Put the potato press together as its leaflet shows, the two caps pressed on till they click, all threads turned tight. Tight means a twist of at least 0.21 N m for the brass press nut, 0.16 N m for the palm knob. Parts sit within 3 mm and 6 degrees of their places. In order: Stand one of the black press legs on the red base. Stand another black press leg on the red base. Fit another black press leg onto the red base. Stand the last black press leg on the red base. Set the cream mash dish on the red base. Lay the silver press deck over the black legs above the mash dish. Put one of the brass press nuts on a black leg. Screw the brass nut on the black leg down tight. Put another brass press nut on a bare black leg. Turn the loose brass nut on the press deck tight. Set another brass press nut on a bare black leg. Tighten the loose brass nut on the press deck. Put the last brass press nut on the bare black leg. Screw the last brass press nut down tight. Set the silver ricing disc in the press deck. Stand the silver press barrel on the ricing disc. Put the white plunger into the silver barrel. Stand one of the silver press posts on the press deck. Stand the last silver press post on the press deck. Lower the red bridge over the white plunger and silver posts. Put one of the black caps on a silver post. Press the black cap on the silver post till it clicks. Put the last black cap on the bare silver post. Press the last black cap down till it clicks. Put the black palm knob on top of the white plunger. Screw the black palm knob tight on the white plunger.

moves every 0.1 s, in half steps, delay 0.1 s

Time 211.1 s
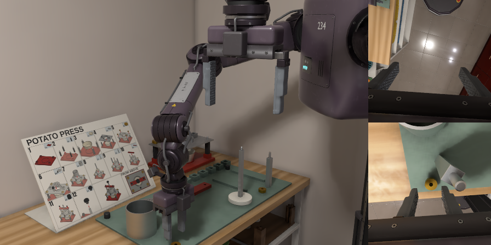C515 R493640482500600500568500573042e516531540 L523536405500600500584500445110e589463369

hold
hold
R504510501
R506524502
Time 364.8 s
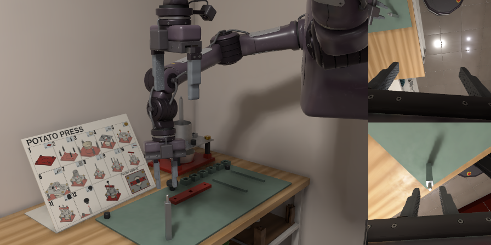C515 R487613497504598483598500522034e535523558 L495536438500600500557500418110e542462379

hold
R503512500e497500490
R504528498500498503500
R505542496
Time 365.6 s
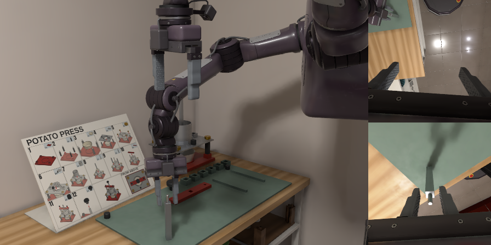C515 R488628494504598483597500523034e535529553 L495536438500600500557500418110e542462379

R504530498
R503514500
hold
R504498501
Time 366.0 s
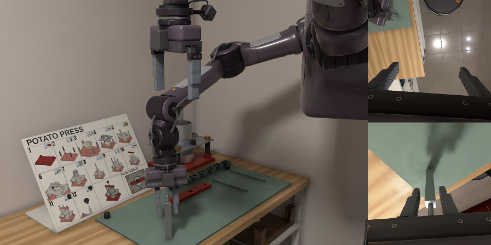C515 R488632494503598483597501523034e535532551 L495536438500600500557500418110e542462379

R504498501500500500466
hold
hold
R503498502
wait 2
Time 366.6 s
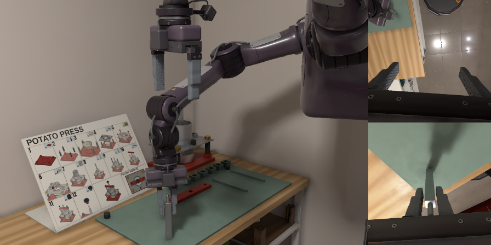C515 R488632494504598483597500523015e535532551 L495536438500600500557500418110e542462379

hold
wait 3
R503484502
R503468502500502500500
R504450505500508500500
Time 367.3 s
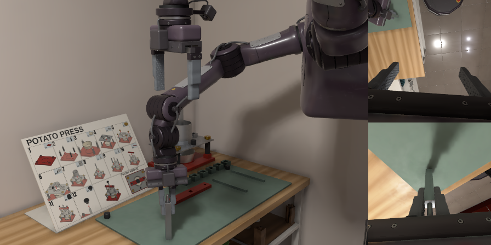C515 R488630494504598483597500523015e535530553 L495536438500600500557500418110e542462379

R505438511501514498500
R506428522502522497500
R508420533504530498500e500460534
R509416549504534498500e503440544
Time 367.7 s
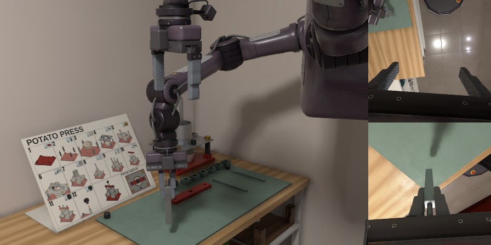C515 R488616497502599484600499509015e536523560 L495536438500600500557500418110e542462379

R510418561505536496500e510424547
R513426574505538496500e517428552
R515434582505538496500e525436555
R516444591505536496500e531440552
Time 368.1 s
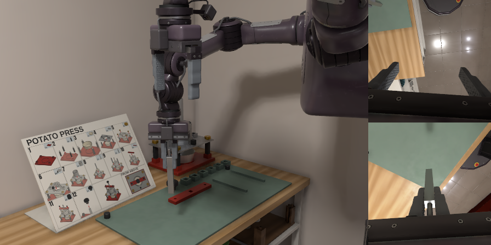C515 R490600511500599488598498481015e540508573 L495537438500600500557500418110e542463379

R515448595504538498500e539446555
R517458596504538498500e543456553
R516462598504538498500e545466550
R516466598503538500500e548480550
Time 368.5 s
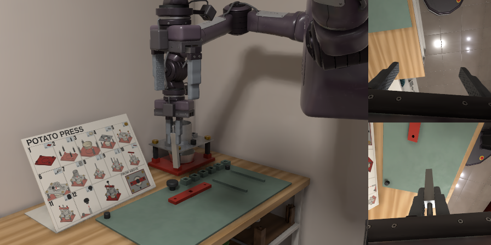C515 R493588534498600491587497451015e550498585 L495536438500600500557500418110e542463379

R516470601503538500500e547476541
R517474603503536500500e547468534
R517478603503536500500
R517480603504538501500
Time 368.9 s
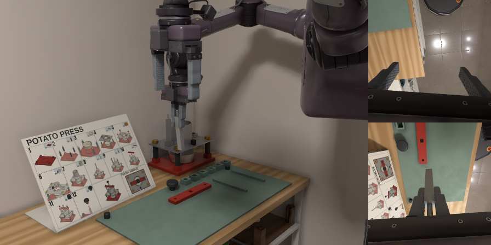C515 R496583557496600494569498428015e562493595 L495536438500600500557500418110e542463379

R517482603504538501500
R517486603503538500500
R517488603503538500500e536500521
R517490603503538502500e534498517
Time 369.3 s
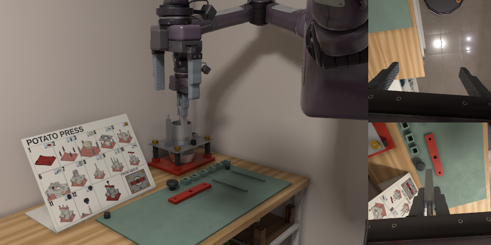C515 R499580577495600497549499413015e572493602 L496536438500600500557500418110e542463379

R515492602503538502500
R517492603503538502500
R517492603503538502500
R517496603502538504500
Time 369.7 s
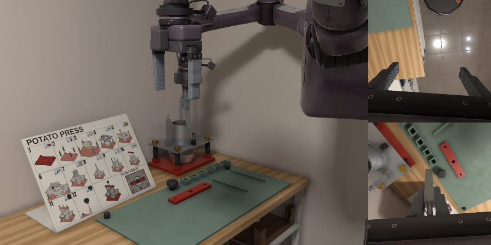C515 R502578603493600501518502402015e580495606 L496536439500600500557500418110e542463379

R515498602502538504500
R515498602502538504500e503504502
R515496602502538504500e500502500
R516496601502536504500e490502497
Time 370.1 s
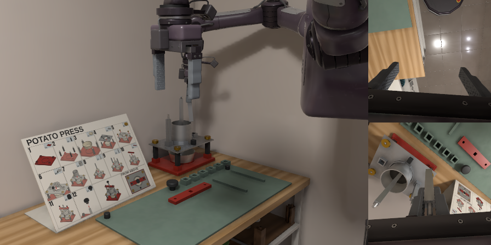C515 R505578626491600504489503401015e583496607 L496536439500600500557500418110e542463379

R516500601502536504500
R516504601504538505500
R516514598501538506500
R513530591501538506500
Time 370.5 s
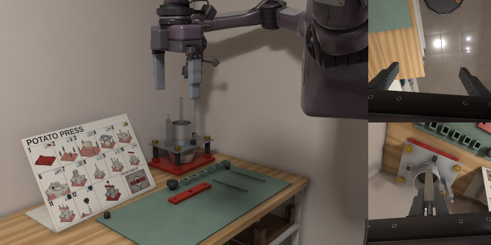C515 R508580649489599507461502408015e579499606 L496536439500600500557500418110e542463379

R511550577501538506500
R509566553501534506500
R506572529501530506500
R503564510502524504500
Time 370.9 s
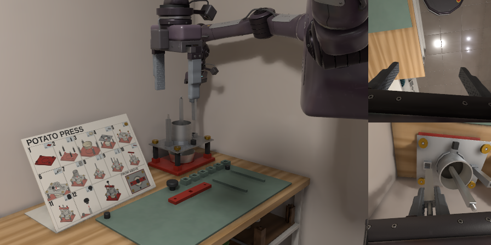C515 R509594662488599510439500421015e571509603 L495536439500600500557500418110e542463379

R504546501502518504500
R504522495500510503500
R505506494
hold
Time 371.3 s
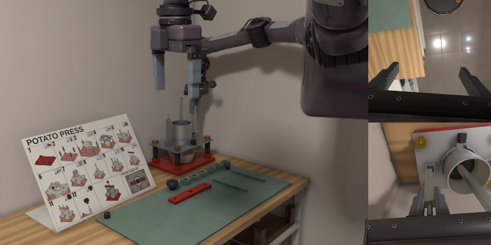C515 R510601663487599511432499427015e570513603 L496536439500600500557500418110e542463379

hold
hold
R504496495
hold
R504494491
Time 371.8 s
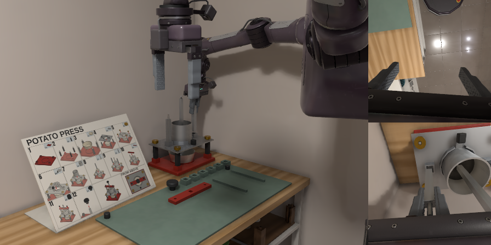C515 R510601663487599511432500427015e570513603 L496536439500600500557500418110e542463379

hold
R503494492
hold
hold
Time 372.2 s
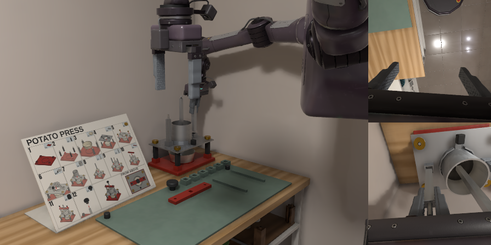C515 R509600662487599511432499427015e571512603 L496536439500600500557500418110e542463379

R504498495
R504502495
R504506495503500500500
R502508494
R504508495
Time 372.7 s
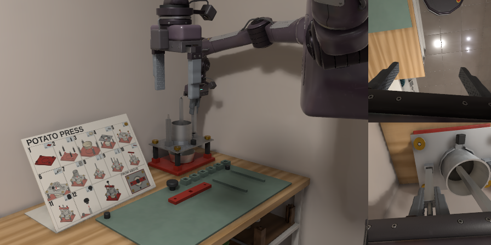C515 R509602662487598512432500427015e571513604 L496536439500600500557500418110e542463379

R504508495
R504508495
R502508497
R504508495
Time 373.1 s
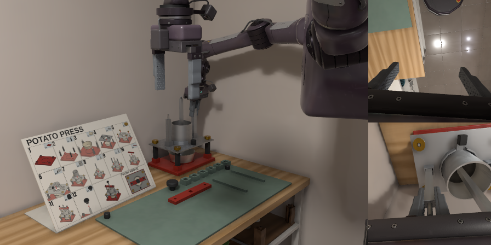C515 R509604662487598512432500427015e571515603 L496536439500600500557500418110e542463379

R504508495
R504508495
R504508495
R504506495
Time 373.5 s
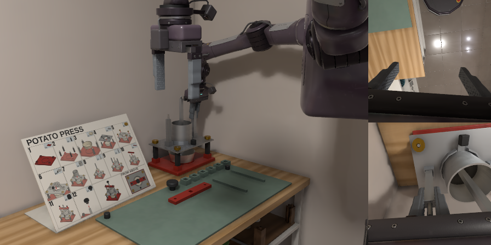C515 R509607662487598512432500427015e570516603 L496536439500600500557500418110e542463379

R504506495
R504506495
hold
hold
